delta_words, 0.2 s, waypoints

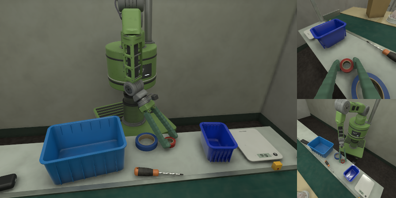R 111 630 731, 56 74 -36, -54 0 -84, 59. Camera 1407, 0 48 88, 100 -1 0

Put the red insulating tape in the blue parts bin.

R right 1 up 9 close 10
